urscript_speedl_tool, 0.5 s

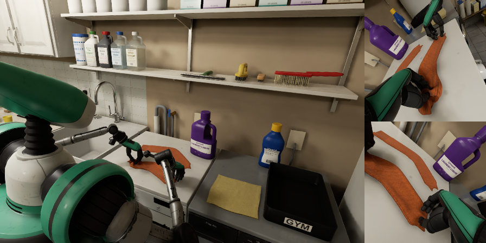R -31 644 822, 0 100 1, 44 -1 90, 15, tips 15 32 124, 21 62 125, 4 64 125, -12 58 122, -28 60 109. L -252 638 968, 0 100 1, -100 0 -7, 2, tips 15 -42 123, 23 -58 126, 4 -61 125, -14 -59 123, -30 -61 111. Base. Camera 1510, 1 37 93, 100 -3 0

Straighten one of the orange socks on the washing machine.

speedl(in_tool([0.000, 0.000, 0.000, 0.00, 0.00, 0.00]), a=5) # right
rq_move(212) # right
set_thumb([0.000, 0.000, 0.000]) # right
set_index([0.000, 0.000, 0.000]) # right
set_middle([0.000, 0.000, 0.000]) # right
set_ring([0.000, 0.000, 0.000]) # right
set_little([0.000, 0.000, 0.000]) # right
speedl(in_tool([-0.001, 0.015, 0.004, 0.00, 0.00, 0.00]), a=5) # left
rq_move(120) # left
set_thumb([0.000, 0.027, 0.002]) # left
set_index([-0.001, -0.020, -0.002]) # left
set_middle([0.000, -0.021, -0.001]) # left
set_ring([0.004, -0.017, -0.002]) # left
set_little([0.003, -0.017, -0.002]) # left
set_base([0.000, 0.000, 0.000])
